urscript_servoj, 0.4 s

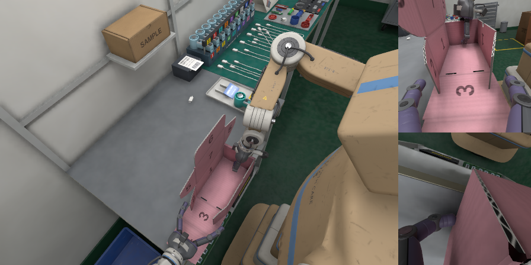R joints 103 5 -123 111 -55 -13 86, 355 -93 806, 20 7 -98, -28 96 1, 7, tips 0 -19 130, 0 4 129. L joints 43 58 -71 94 -31 38 119, 343 161 837, 3 -95 -31, -100 -1 -6, 126, tips 0 74 146, 0 -72 147. Torso joints 462. Base. Camera 179 316 1644, 37 -45 -81, -82 -56 -7
servoj([1.7972, 0.0850, -2.1392, 1.9376, -0.9605, -0.2184, 1.5044]) # right
rq_move(241) # right
set_thumb([0.000, -0.019, 0.130]) # right
set_index([0.000, 0.004, 0.129]) # right
servoj([0.7459, 1.0115, -1.2392, 1.6489, -0.5438, 0.6662, 2.0851]) # left
rq_move(0) # left
set_thumb([0.000, 0.074, 0.146]) # left
set_index([0.000, -0.072, 0.147]) # left
set_torso([0.462])
set_base([0.000, 0.000, 0.0000])

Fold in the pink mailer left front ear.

servoj([1.7794, 0.0942, -2.1501, 1.9396, -0.9413, -0.2498, 1.4915]) # right
rq_move(255) # right
set_thumb([0.000, -0.013, 0.127]) # right
set_index([0.000, -0.001, 0.126]) # right
servoj([0.6927, 1.1578, -1.2500, 1.8266, -0.4068, 0.6790, 1.6319]) # left
set_thumb([0.000, 0.075, 0.146]) # left
set_index([0.000, -0.073, 0.146]) # left
